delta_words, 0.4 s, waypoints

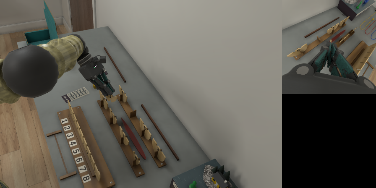R -81 773 812, 59 74 -31, -47 1 -88, 3. Camera 948, 5 69 72, 100 -8 0

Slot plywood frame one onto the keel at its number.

R left 81 down 1 near 13 ccw 26 close 3
